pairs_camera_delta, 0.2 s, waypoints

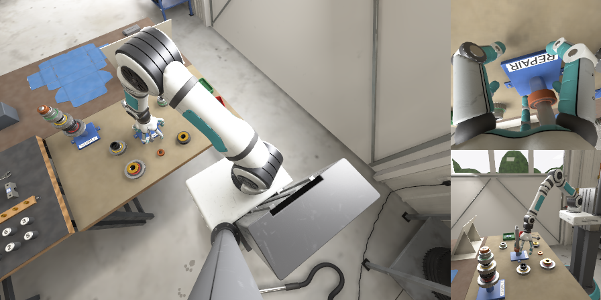R -413 -107 914, -19 27 94, -83 -55 -1, 113, tips 0 -65 147, 61 -20 147, 38 52 147, -38 52 147, -61 -20 147. Base. Camera 1644, 0 -38 -92

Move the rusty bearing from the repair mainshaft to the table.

position x=-2 y=-1 z=+0 rotation rx=+0.0 ry=+0.0 rz=+0.0 grip=-3 thumb thumb_x=+0 thumb_y=+3 thumb_z=+0 index index_x=-2 index_y=+0 index_z=+0 middle middle_x=-2 middle_y=-2 middle_z=+0 ring ring_x=+1 ring_y=-2 ring_z=+0 little little_x=+3 little_y=+1 little_z=+0
